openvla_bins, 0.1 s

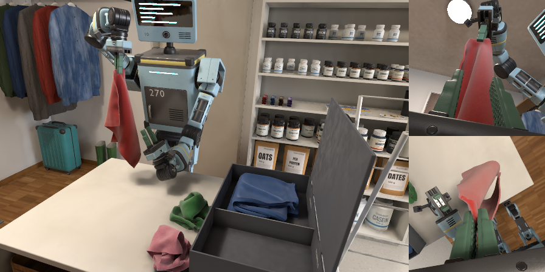R -363 -278 1131, -10 96 27, -80 -23 56, 4. L -254 -23 1167, -40 -90 -17, 34 -32 89, 34. Base. Camera 1467, 4 -94 -35

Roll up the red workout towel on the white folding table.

128 128 128 128 128 128 0 125 126 126 129 128 129 78 128 128 128
